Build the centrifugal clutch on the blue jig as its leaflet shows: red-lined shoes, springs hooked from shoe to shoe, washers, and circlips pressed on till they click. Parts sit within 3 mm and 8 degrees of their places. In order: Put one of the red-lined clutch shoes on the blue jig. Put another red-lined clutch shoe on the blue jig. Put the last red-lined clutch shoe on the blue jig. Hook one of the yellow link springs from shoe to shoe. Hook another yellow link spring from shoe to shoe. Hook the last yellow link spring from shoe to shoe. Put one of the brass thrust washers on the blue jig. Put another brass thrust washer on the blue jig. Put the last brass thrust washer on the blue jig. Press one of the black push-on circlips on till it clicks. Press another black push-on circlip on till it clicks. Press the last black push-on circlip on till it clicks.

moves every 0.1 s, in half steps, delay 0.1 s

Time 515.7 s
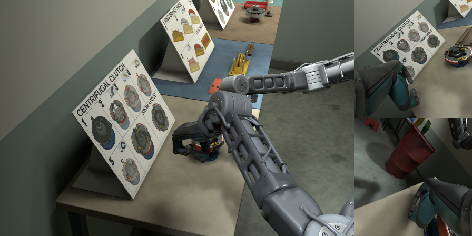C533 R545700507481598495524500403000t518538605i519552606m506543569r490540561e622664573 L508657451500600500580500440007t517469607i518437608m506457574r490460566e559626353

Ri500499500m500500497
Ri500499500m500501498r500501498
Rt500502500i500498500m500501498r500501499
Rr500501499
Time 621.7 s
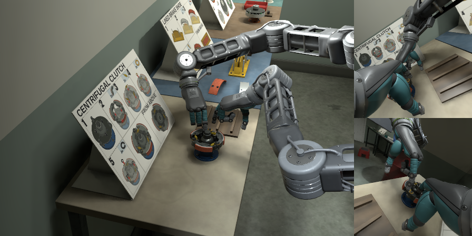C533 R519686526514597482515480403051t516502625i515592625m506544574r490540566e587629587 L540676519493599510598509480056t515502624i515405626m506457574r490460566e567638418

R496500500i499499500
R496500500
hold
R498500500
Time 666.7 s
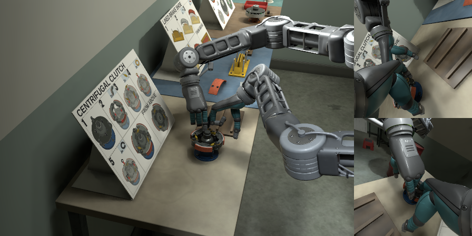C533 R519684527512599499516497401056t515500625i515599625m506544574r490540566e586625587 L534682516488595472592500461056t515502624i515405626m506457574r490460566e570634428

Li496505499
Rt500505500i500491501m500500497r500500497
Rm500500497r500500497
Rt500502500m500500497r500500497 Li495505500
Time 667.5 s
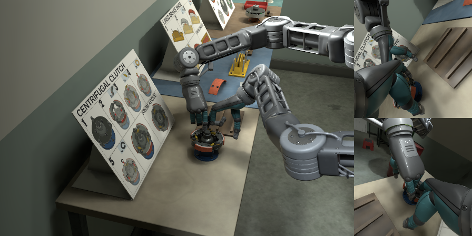C533 R519684526512599499516497401048t515507625i515595626m506544567r490541559e586625587 L534682516488595472592500461056t515502624i515404625m506457574r490460566e570634428

Rt500493499i500498500m500500506r500499506
Rm500501507r500499506 Li495506501
Rm500500506r500499506
Rt500498500i500496500m500500504r500500503
Rt500501500i500498500r500500502
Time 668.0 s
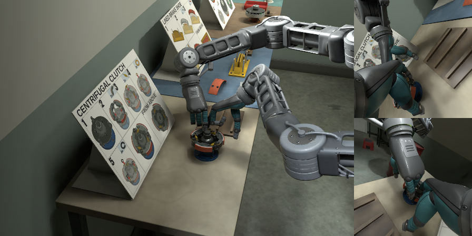C533 R519684527512599499516497401055t515501624i515597625m506544572r490540564e586625587 L534682516488595472592500461056t515502624i515405626m506457574r490460566e570634428

Rt500506500i500494501m500500501r500501500
Rt500508501i500491502m500500497r500500497
hold
Rt500506500i500489501m500500497r500500497 Li496506499
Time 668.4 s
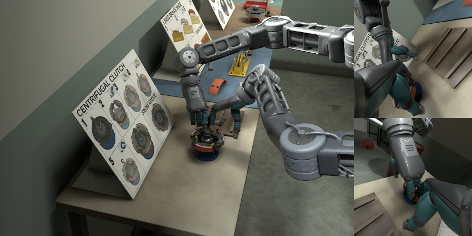C533 R519684527512599499516497401050t515505625i515596625m506544573r490541565e586625587 L534682516488595472592500461056t515502624i515405626m506457574r490460566e570634428

Rm500500497r500500497
Rm500500497r500500497
Rm500500497r500500497 Li495506500
Rt500493500i500494500m500500505r500500506
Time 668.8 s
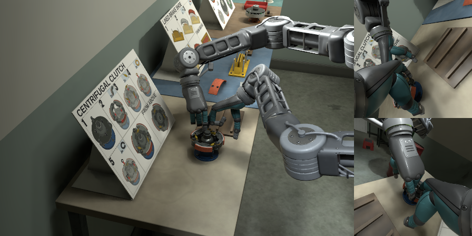C533 R519684526512599499516497401043t515511625i515594625m506544569r490540560e586625587 L534682516488595472592500461056t515502624i515404625m506457574r490460566e570634428

Rr500499506
Ri501492500r500500506 Li495507501
Ri501491501
Ri501490501
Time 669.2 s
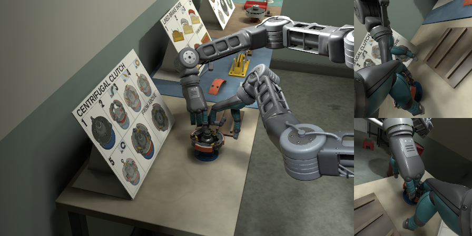C533 R519684526512599499516497401049t515505625i515595625m506544574r490540566e586625587 L534682516488595472592500461056t515502624i515404625m506457574r490460566e570634428

Ri501489501
Ri501488501
Ri501487501
R500500502i501487501
R500496502i500486501
R500494502i500486501
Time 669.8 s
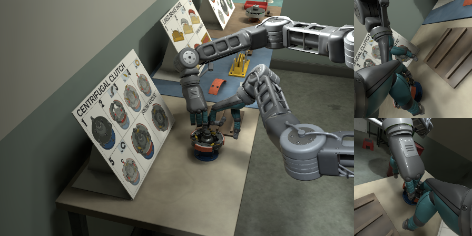C533 R519684526512599499516497401049t515504625i515593625m506544574r490540566e586625587 L534682516488595472592500461056t515502624i515405626m506457574r490460566e570634428

R498492502t500496500i501490502
hold
R498494502t500493500i501495502
R500494500i501495501
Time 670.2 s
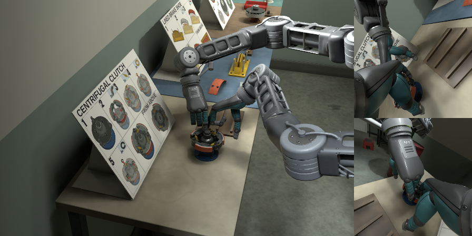C533 R519683526512599500515498401052t515502625i515593626m506544574r490540566e586625587 L534682516488595472592500461056t515502624i515404626m506457574r490460566e570634428

R500496498i501496501 Li495507500
Ri501496501
R498498498i500497501
Ri500498501
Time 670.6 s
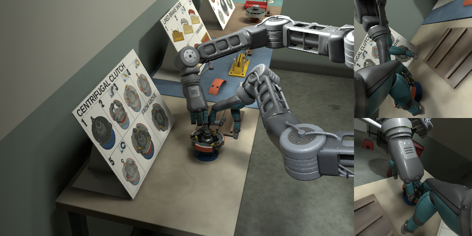C533 R519683526512599500515498401057t515497625i515594626m506544574r490540566e586625587 L534682516488595472592500461056t515502624i515405625m506457574r490460566e570634428

Ri500498500
Ri500498500
Ri500499500
Rt500497500i500503500
R500500496i500504500
R500500492
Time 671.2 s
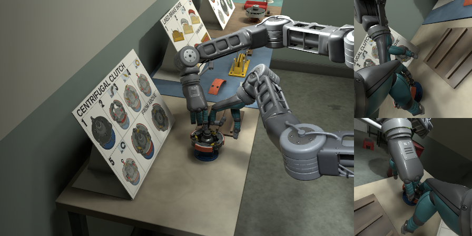C533 R519683526512599500515498401059t515496625i515596626m506544574r490540566e586625587 L534682516488595472592500461056t515502624i515405625m506457574r490460566e570634428

Ri500502499
R500502494t500503500i500505499
R500506496t500503501i500502500m500500499r500500499
R500508496t500505501i500499500m500500497r500500497
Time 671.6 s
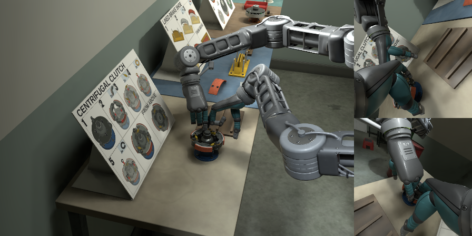C533 R519683526512599500515498401060t515494625i515596627m506544574r490540566e586625587 L534682516488595472592500461056t515502624i515405625m506457574r490460566e570634428

R500510494t500504501 Li496506500
R500508496t500504501i500497501m500500497r500500497
Rt500503500m500500497r500500497
R500506496i500497501m500500497r500500497
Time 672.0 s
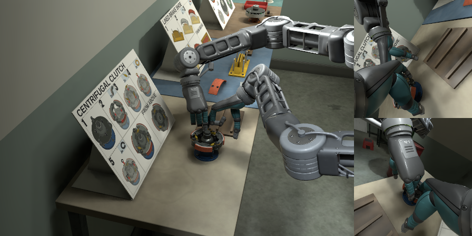C533 R519684526512599499516497401055t515499626i515595627m506544571r490540563e586625587 L534682516488595472592500461056t515502624i515405625m506457574r490460566e570634428

Rm500500497r500500497
Rm500500497r500500497
Rm500500497r500501498
Rm500501498r500501498
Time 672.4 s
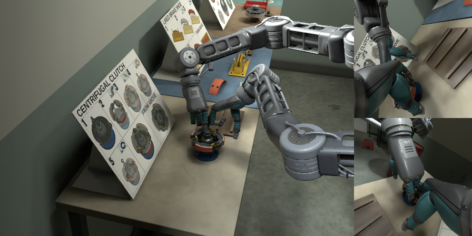C533 R519684525512599499516497401053t515502626i516595627m506544567r490540559e585625587 L534682516488595472592500461056t515502624i515405625m506457574r490460566e570634428

Rm500501498r500501499
Rr499501499 Li496505500
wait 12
Li496505501
hold
hold
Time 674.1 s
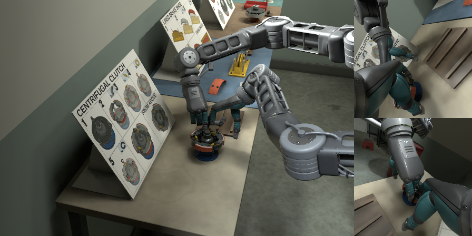C533 R519684525512599499516497401053t515501626i516594627m506545564r489542557e585625587 L534682516488595472592500461056t515502624i515405626m506457574r490460566e570634428

hold
Li496505500
Rt500498500i499500500
R500506500t500499500i499498500m500500501
Rt500499500i499500500
R500506500t500501500i500498500 Li496505499
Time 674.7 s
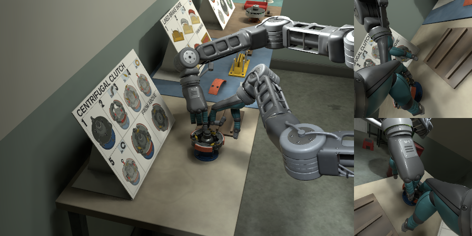C533 R519684526512599499516497401055t515500626i515595627m506545565r489542557e586625587 L534682516488595472592500461056t515502624i515405626m506457574r490460566e570634428

Rt501500500i500498500
R500506500t500501500i500497500
Rt500502500i500496501
R500504500
Ri500495501
